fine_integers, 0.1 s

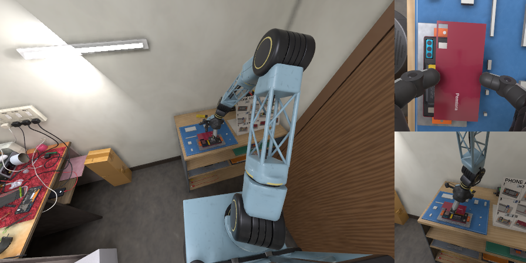R 646 24 78, -5 34 -94, 99 14 0, 56, tips 0 -41 164, 30 114 166, 0 38 164, -30 114 166. Camera 17 193 852, 65 -9 -75, -13 -99 0
64602,2383,7840,-18708,-21615,-3234,5610,0,-4141,16426,3034,11431,16557,0,3800,16431,-3034,11394,16601

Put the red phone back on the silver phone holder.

62255,296,7417,-18720,-21568,-3159,4085,0,-3834,16320,3034,11484,16520,0,3373,16297,-3034,11898,16211
